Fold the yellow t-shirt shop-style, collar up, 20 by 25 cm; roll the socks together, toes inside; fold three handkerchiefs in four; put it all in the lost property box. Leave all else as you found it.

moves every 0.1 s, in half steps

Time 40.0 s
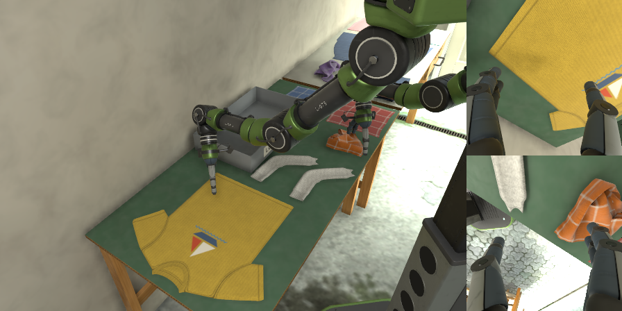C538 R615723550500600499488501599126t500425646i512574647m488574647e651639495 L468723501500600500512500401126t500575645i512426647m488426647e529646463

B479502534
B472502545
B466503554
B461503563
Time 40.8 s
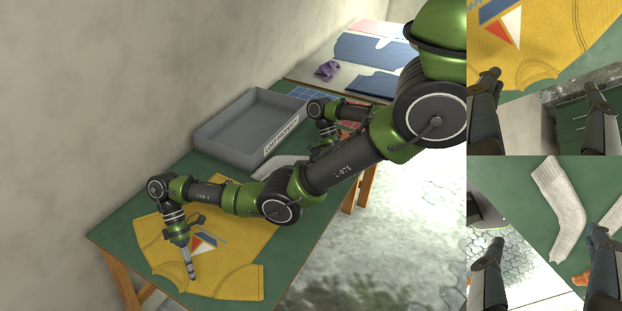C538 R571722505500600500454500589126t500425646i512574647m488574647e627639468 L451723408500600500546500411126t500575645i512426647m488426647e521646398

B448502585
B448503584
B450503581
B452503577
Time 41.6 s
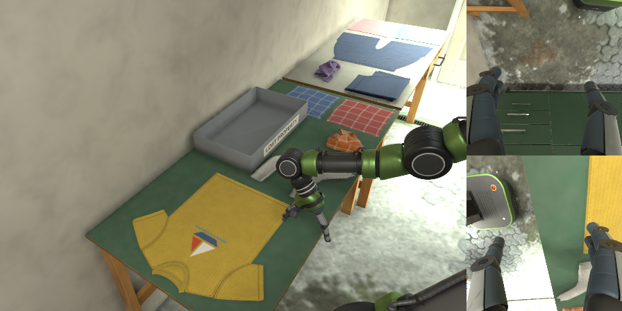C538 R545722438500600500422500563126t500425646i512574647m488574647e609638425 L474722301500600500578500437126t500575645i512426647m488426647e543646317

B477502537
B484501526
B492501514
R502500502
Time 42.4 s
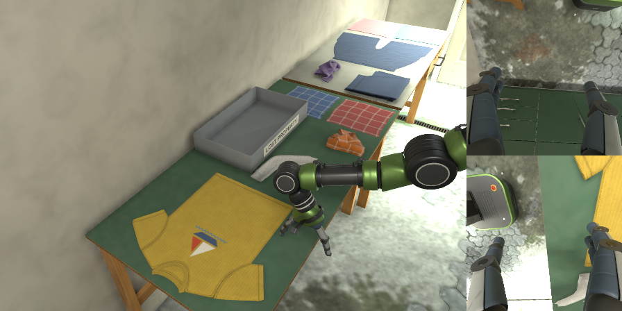C538 R543722427500600500418500558126t500425646i512574647m488574647e608639416 L481723286500600500582500442126t500575645i512426647m488426647e551646304

hold
hold
hold
hold
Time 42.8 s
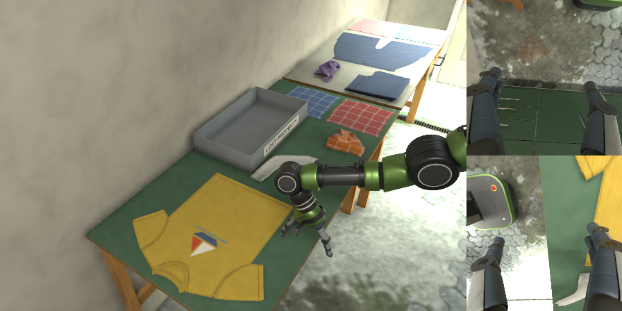C538 R543722426500600500418500558126t500425646i512574647m488574647e608639416 L481722285500600500582500442126t500575645i512426647m488426647e551646303

hold
hold
hold
hold
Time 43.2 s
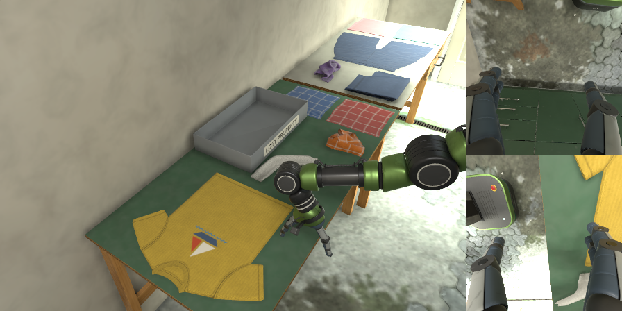C538 R543722427500600500418500558126t500425646i512574647m488574647e608639416 L481722285500600500582500442126t500575645i512426647m488426647e551646303

R496492517506510503500t500508500i500492500m500492500 L494490519496490513500t500491500i500509500m500509500
R488486532511522505500t500512500i500488500m500488500 L487482536491482525500t500488500i500512500m500512500
R482480547515532506500t500511500i500489500m500489500 L481474553486474534500t500489500i500511500m500511500
R482476551517534506500t500510499i500490499m500490499 L479470557487470538500t500489499i500511499m500511499
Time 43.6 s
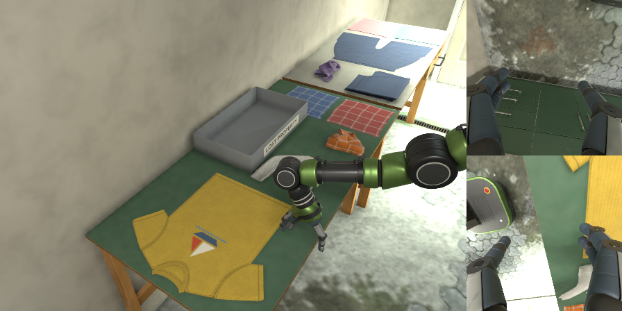C538 R541720432499600506426495567108t500437646i512562647m488562647e609639417 L478720291488599495586508450108t500563646i512438647m488438647e555649306

R482476551517536506500t500511500i500489500m500489500 L479470559489468538500t500489500i500511500m500511500
R484476548517536506500t500511500i500489500m500489500 L481470559491466538500t500489500i500511500m500511500
R486474548515536506500t500512500i500488500m500488500 L483468559493466537500t500488500i500512500m500512500
R488474548515536508500t500511500i500489500m500489500 L485468556494466535500t500489500i500512500m500512500
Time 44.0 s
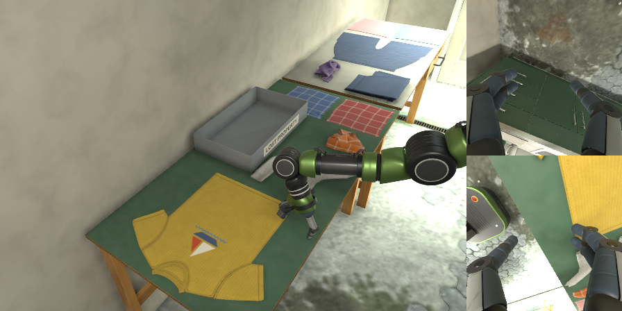C538 R538717440498599515441486579081t500450646i512549647m488549647e609638419 L475715300469594485591524466081t500550646i512452647m488452647e562653310

R490472548513538506500t500511500i500489500m500489500 L487466558496464535500t500489500i500512500m500512500
R492474547513538506500t500511500i500488500m500488500 L490466560498464534500t500488500i500512500m500512500
R492472547513538506500t500512500i500488500m500488500 L492464562500464534500t500488500i500512500m500512500
R492472545511538507500t500512500i500488500m500488500 L494466561502464532500t500488500i500512500m500512500
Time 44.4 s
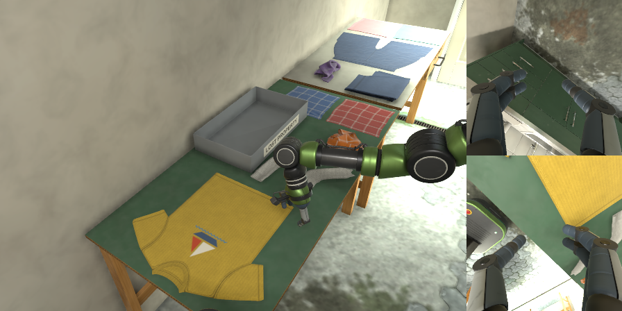C538 R536712448499597523459478589055t500463646i512535647m488535647e610638421 L472710309456587476590542484053t500536646i512466647m488466647e567656314

R494470543511538507500t500504499i500497499m500497499 L494464561504462532500t500496499i500503499m500503499
R495470543509538507500t500514497i500489498m500489498 L496464561506462531500t500486497i500511498m500511498
R497470541509538507500t500503500i500498500m500498500 L500464563508462529500t500496499i500503499m500503499
R499470540509538507500t500513497i500490498m500490498 L502466562508462527500t500487497i500510498m500510498
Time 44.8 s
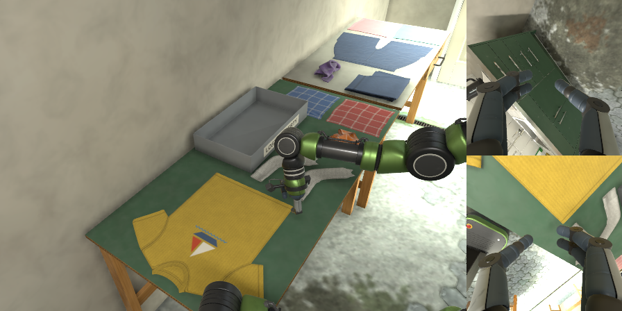C538 R535708455501596528480473594037t500473645i512528646m488528646e611638424 L471704319447579469582556504035t500526644i512474645m488474645e570657317

R499470540507538507500t500498501i500501501m500501501 L504464564510462527500t500503501i500499501m500499501
R501470540507540507500t500497501 L506466564511460525500i500498501m500498501
R501468538505540505500i500503501m500503501 L508466563515460524500
R501468536505540505500 L508466563517460522500t500503501
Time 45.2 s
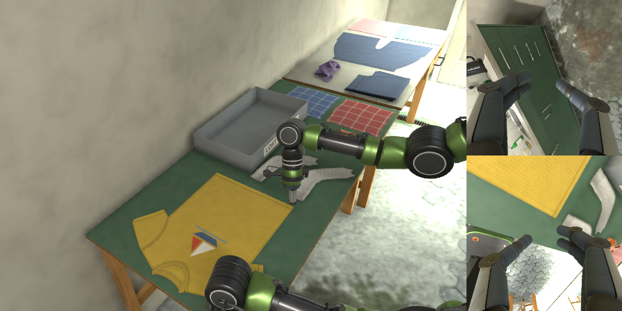C538 R534703461504595531502469595039t500472645i512528646m488528646e612639426 L471699329445574461570566526038t500528645i512473646m488473646e572658320

R502468534503538506500 L510466563517460520500
R504470534503538508500 L512468565519460520500
R504468532503538508500 L517468566518460518500
R504468532503540508500 L519468566520462518500
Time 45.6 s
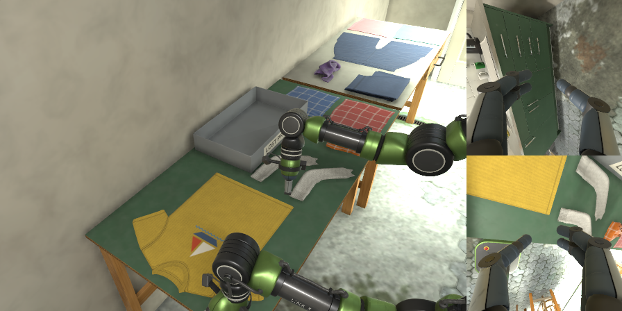C538 R535698467508595531524468592040t500471645i512528646m488528646e613639428 L473694340446572456555569547040t500529645i512473646m488473646e573658323

R504468530501540508500 L519468566522462515500
R504468530499540508500 L521470568524462513500
R506468528499538508500 L521470568526460511500
R505468526499538508500 L523470568525460509500
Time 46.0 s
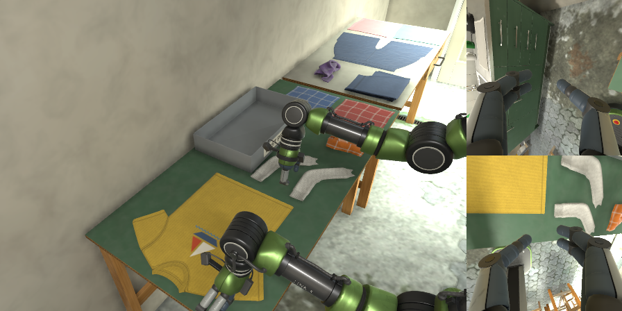C538 R535693472510595529545469584040t500471645i512528646m488528646e614639430 L476689351451574455538565566040t500529645i512473646m488473646e573657326

R505468526497538508500 L525470569527462507500
R505468524497540508500 L527472569529462504500
R505466524495540509500 L529472571529464502500
R505466522495538509500 L529472571530464500500
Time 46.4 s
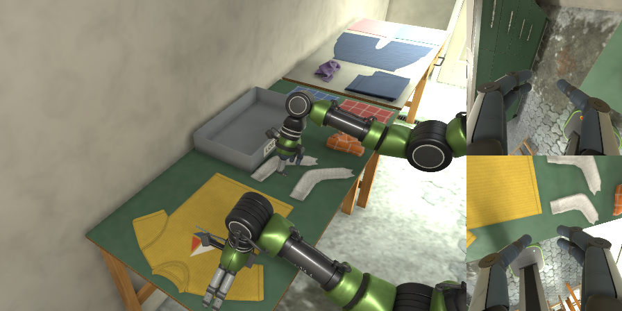C538 R535689475512596525561473574040t500471645i512528646m488528646e615639431 L480685361458579456522556580040t500529645i512473646m488473646e572656330

R505466522493538509500 L532472573530464498500
R505466520493538509500 L533474570532464496500
R503466520493538511500 L536474572531464494500
R502466518493538511500 L536472572533466494500
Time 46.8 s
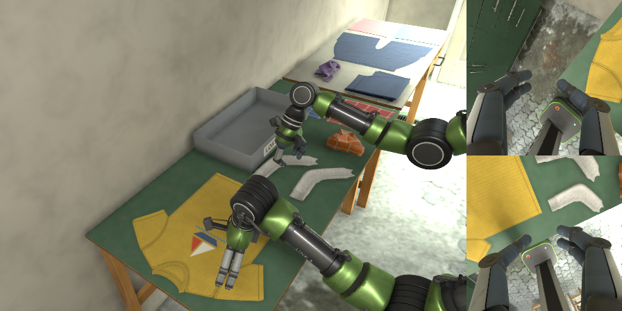C538 R536683479512598518579480558040t500471645i512528646m488528646e616639434 L486681374469588464504539592040t500529645i512473646m488473646e572655333

R502466518491536511500 L536470574533466492500
R502466516491536511500 L538470574533468490500
R502464516489536511500 L540472573532468486500
R502464514489536511500 L542472575534470483500
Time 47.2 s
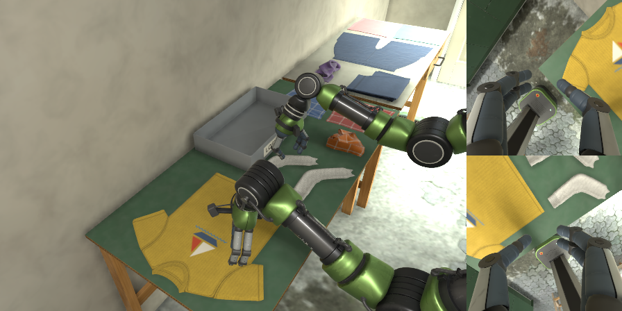C538 R535678481508599511590488541040t500471645i512528646m488528646e617639435 L492677387480595476488522597040t500529645i512473646m488473646e571654336

R502464514487536512500 L542470575534470481500
R502462512487534512500 L544466573534470481500
R500462514488534514500 L544466573534472479500
R500462512488532514500 L545468569531474478500
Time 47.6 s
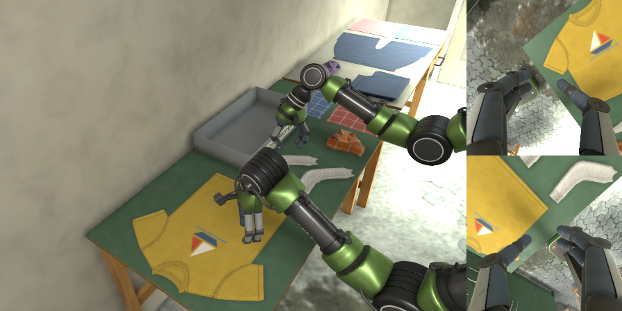C538 R535672484503600503597496523040t500471645i512528646m488528646e619639437 L500672399493599492473506596040t500529645i512473646m488473646e570653338

R501472508491524509500 L533476550522482483500
L520486528513490490500
hold
hold
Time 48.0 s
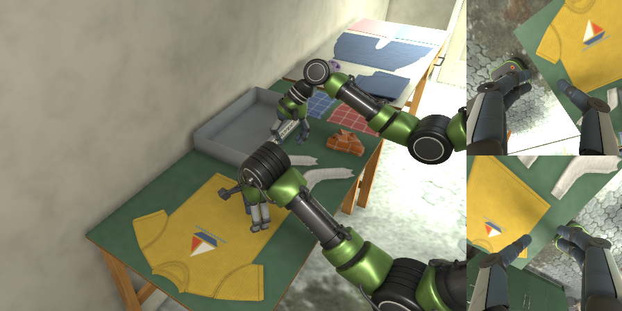C538 R535670485500600500599500515040t500471645i512528646m488528646e620639438 L503670405500600500467500595040t500529645i512473646m488473646e570652340

hold
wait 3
R504498498 L503498496
hold
hold
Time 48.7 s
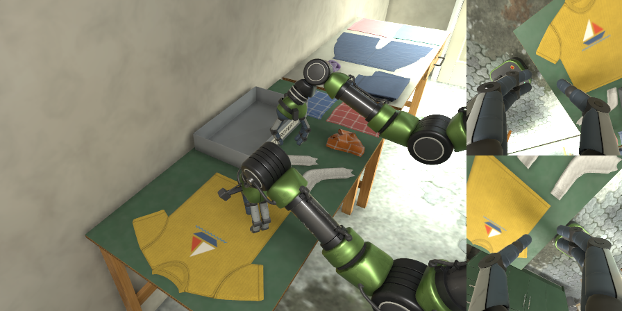C538 R535670484500600500599500515040t500471645i512528646m488528646e620639438 L503670404500600500468500595040t500529645i512473646m488473646e570652339

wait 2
R504500498 L502500500
R504508498e498508502 L502508500e496508502
R504522498e498522502 L502522500e496522502
R502538500e498538502 L504538498e496538502
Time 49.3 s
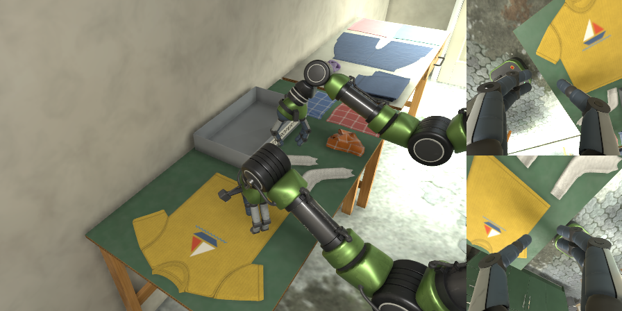C538 R535671484500600500599500516040t500471645i512528646m488528646e620641438 L503671404500600500468500595040t500529645i512473646m488473646e570653339

R502552500e498548502 L502552498e498550500
R500564500e500554500 L502564498e500556500
R502566498e500556500 L502566498e500556500
R502560498e498554500 L502560498e498554500
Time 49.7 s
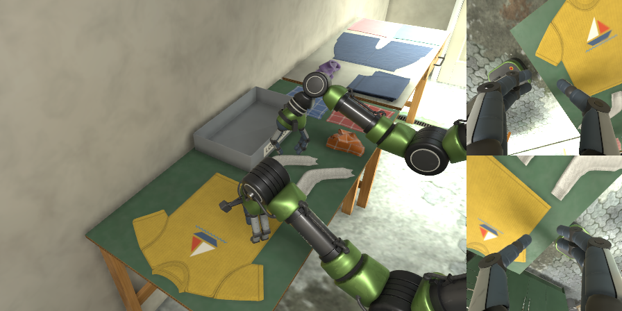C538 R535681484500600500599500515040t500471645i512528646m488528646e620649438 L503681404500600500468500595040t500529645i512473646m488473646e571662339

R502554498e498552500 L502554498e498554502
R502552498e498552502 L502552498e496552502
R502552498e498552502 L502554500e496554502
R502554500e498554502 L502554500e496554502
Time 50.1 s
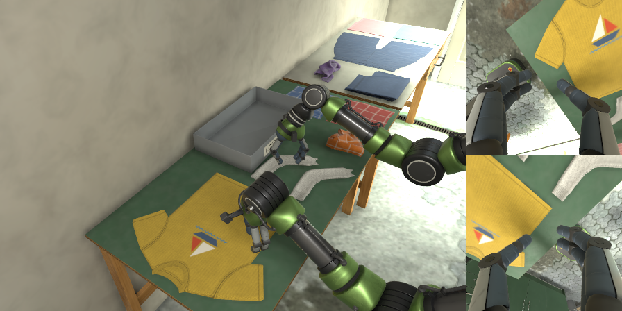C538 R535690484500600500599500516040t500471645i512528646m488528646e620658438 L503690404500600500468500595040t500529645i512473646m488473646e571671339

R502554500e498554502 L502556500e496554502
R502554500e498554502 L502554498e496554502
R502554498e498554502 L502554498e498554502
R502554498e498554502 L502554498e498554502
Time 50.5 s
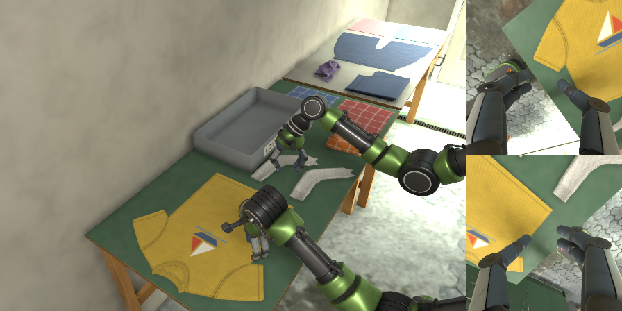C538 R535698484500600500599500516040t500471645i512528646m488528646e620668438 L503698404500600500468500595040t500529645i512473646m488473646e571680339

R502554498e498554502 L502554498e498554502
R502554498e498554502 L502554500e496554502
R502550500e496554502 L502552500e496554502
R502542500e496552502 L502542500e493552505
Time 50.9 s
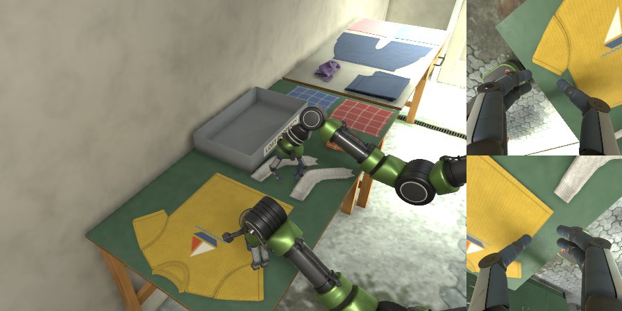C538 R535708484500600500599500516040t500471645i512528646m488528646e620677438 L503708404500600500468500595040t500529645i512473646m488473646e570690339

R502528500e496538502 L502530498e495538505
hold
R502504498
hold
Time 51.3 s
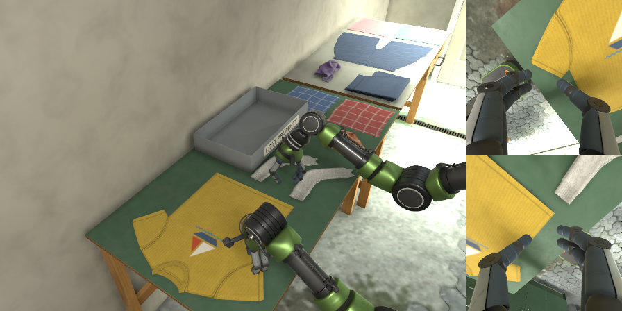C538 R535712484500600500599500515040t500471645i512528646m488528646e620682438 L503712404500600500468500595040t500529645i512473646m488473646e570695340

hold
L502500500
hold
L502500500
R498524500 L502524498
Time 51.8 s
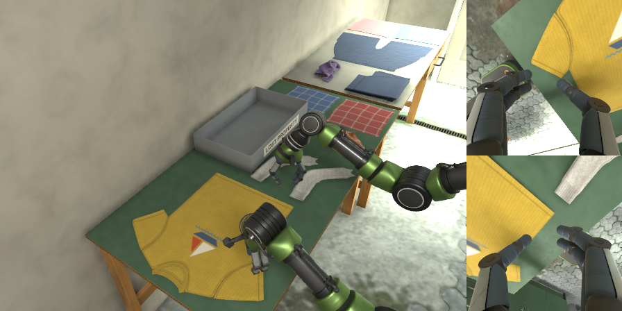C538 R535712484500600500599500516040t500471645i512528646m488528646e620682438 L503712404500600500468500595040t500529645i512473646m488473646e570695340

R494560501 L502560498
R492592501 L503592496
R490602499 L501604496
R490598499 L501596496
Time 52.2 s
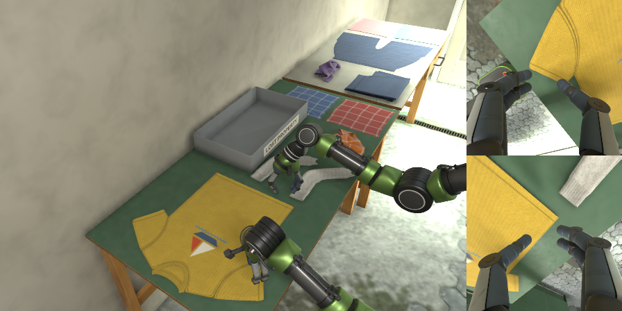C538 R534726485500600500599500516040t500471645i512528646m488528646e620683437 L503726404500600500468500595040t500529645i512473646m488473646e573697337

R492588499 L501588496
R494574501502500502500 L502574498
R498562500 L502564498
R500550498 L502550498
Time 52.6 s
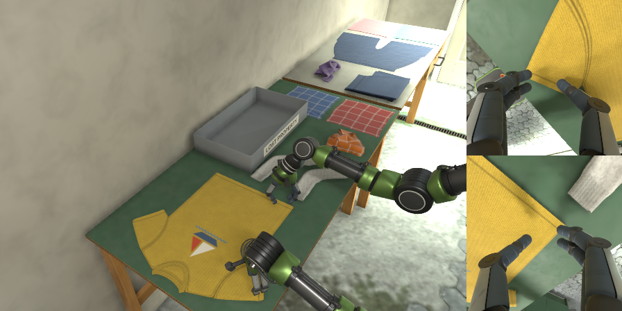C538 R532738485500600500599500515040t500471645i512528646m488528646e620683437 L503738404500600500468500595040t500529645i512473646m488473646e576699335

R500540498 L502540498
R500532498 L502530498502500500500
R502526500 L502526498
R502520500 L502520500
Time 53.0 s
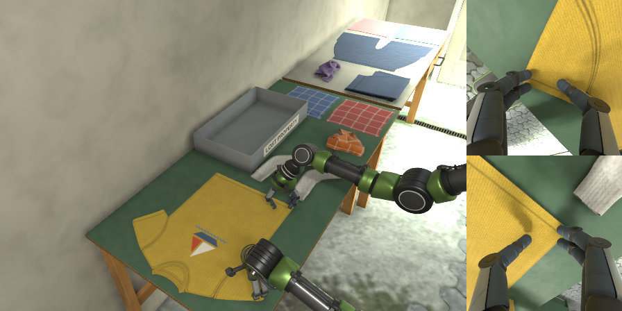C538 R532744485500600500599500516040t500471645i512528646m488528646e620683437 L503743404500600500468500595040t500529645i512473646m488473646e577699334

R502514500 L502516500500500500500
hold
hold
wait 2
R502502498 L502502498
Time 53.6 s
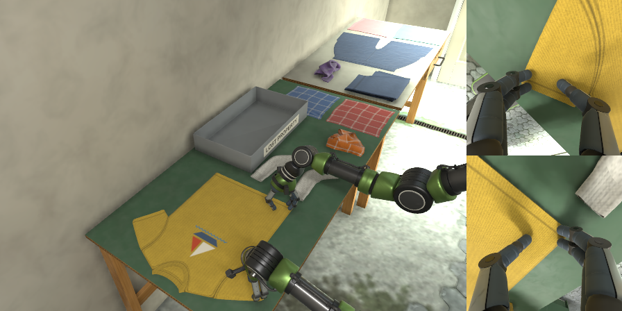C538 R532745485500600500599500516040t500471645i512528646m488528646e620683437 L503745404500600500468500595040t500529645i512473646m488473646e577699334

R502506498 L502506498
hold
hold
hold
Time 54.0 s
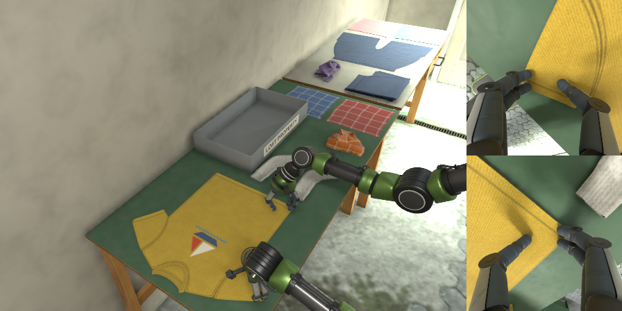C538 R532746485500600501599500515040t500471645i512528646m488528646e620683437 L503746404500600500468500595040t500529645i512473646m488473646e577699334

R502504498t500504500i500496500m500496500 L502504500t500496500i500504500m500503500
Rt500505500m500495500 L502506500t500495500m500504500
R502506498t500505500i500496500 Li500504500
Rt500505500i500496500m500495500 Lt500495500i500504500m500504500
Rt500505500i500496500m500495500 Lt500495500i500504500m500504500
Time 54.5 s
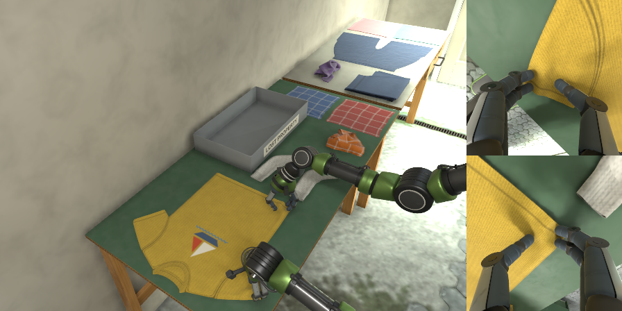C538 R532746485500600501599500516031t500475646i512524646m488523646e620682437 L503746404500600500468500595032t500525645i512477646m488476646e577699334

Rt500505500i500496500 Li500504500
Rt500505500i500496500m500495500 Lt500495500i500504500m500504500
Rt500505500i500496501m500495500 Li500504500
Rt500505500m500495500 Lt500495500i500504500m500503500
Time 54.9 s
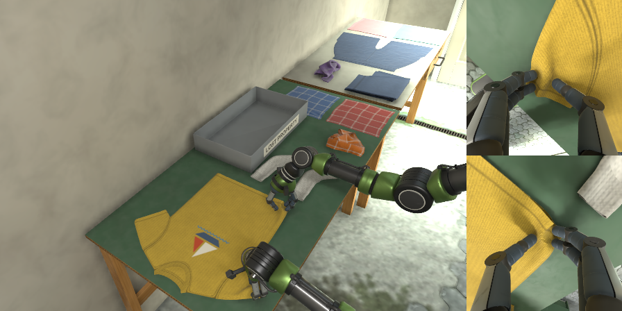C538 R532746485499600501599501516022t500480646i512520646m488518646e620682437 L503746404500600501468499595023t500520645i512481646m488480646e577699334

Rt500505500i500496500m500495500 Lt500495500i500504500m500503501
Rt500505500i500495500m500495500 Li500504500m500503501
Rt500505500m500495500 Lt500495500i500504500m500504500
Rt500505500i500496500m500495500 Lt500495500i500504500m500504500
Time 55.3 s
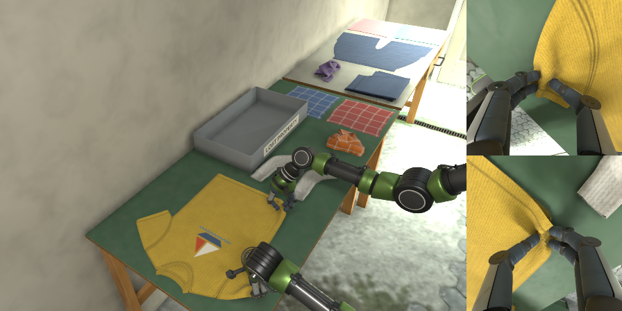C538 R532746485499600501599501516012t500485646i512515646m488513647e620682437 L503746404500600501468499595015t500516645i512485646m488483646e577699334

Rt500505500i500496500m500495500 Lt500495500i500504500m500504500
Rt500505500i500496501m500495500 Lt500495500i500504500m500504500
Rt500505500i500496501m500495500 Lt500495500i500504500m500504500
Rt500506500i500496500m500495500 Lt500495500i500504500m500504500
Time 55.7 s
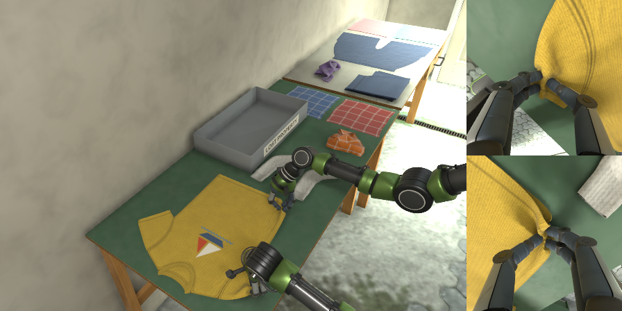C538 R532746485499600501599501516003t500490646i512511647m488508647e620682437 L503746404500600501468499595007t500512646i512489646m488488646e577699334

Rt500506500i500495500m500494500 Lt500500499i500504500m500504501
Rt500506500i500495500m500494500 Li500505500m500504500
Rt500500499i500495500m500494499 Lt500501500i500505500m500504500
Rt500500499i500494500m500497499 Lt500501500i500505500m500504500
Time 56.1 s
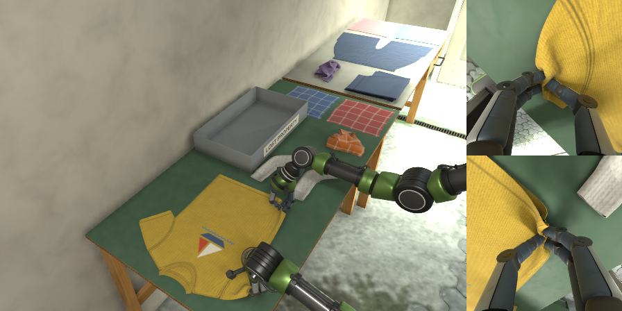C538 R532745485499600501599501516000t500492647i512507647m488505648e620682437 L503746404500600501468499595002t500512645i512494646m488492646e577699334

Ri500493499 Li500505500m500504500
Rt500503499i500498499m500496499 Li500505500m500504500
Rt500514493i500491495m500488494 Lm500504500
Rt500525486i500483490m500480489 Lt500501501m500504501
